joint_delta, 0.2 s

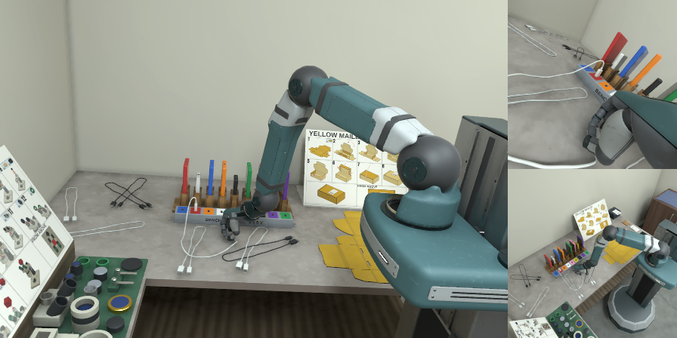R joints 53 69 100 -32 17, 421 -437 -2, 20 2 -98, 41 -91 7, 0, tips 17 40 106, 19 50 107, 6 44 68. Torso joints 767. Base. Camera 466 742 707, -9 -93 -37, -99 6 10

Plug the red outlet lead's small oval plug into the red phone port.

R508506506476586501t504522484i505480484m500500498 B500500500
